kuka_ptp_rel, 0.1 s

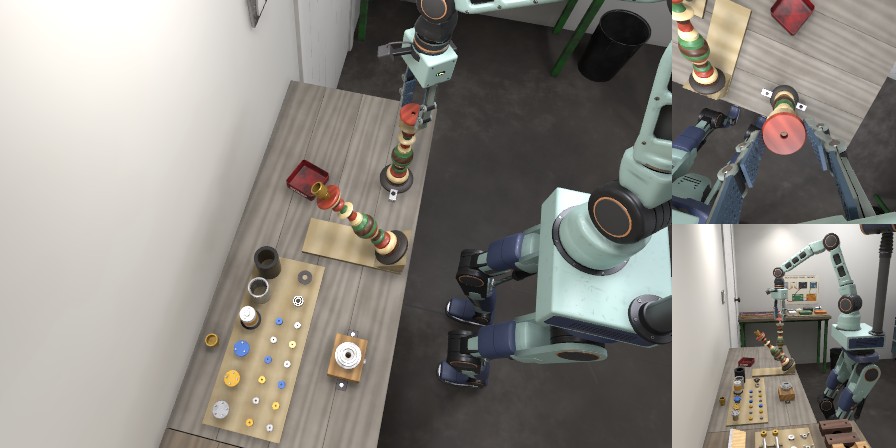R joints 50 17 27 109 -9 57 -56, 419 -197 289, 0 1 -100, 60 -80 -1, 56. Torso joints 403. Base. Camera 443 466 1077, 9 -42 -91, -97 -23 1

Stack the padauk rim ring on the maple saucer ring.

PTP_REL {A1 -0.18, A2 0.33, A3 -0.09, A4 0.13, A5 -0.21, A6 -0.43, A7 0.24}
GRIP(45.9)
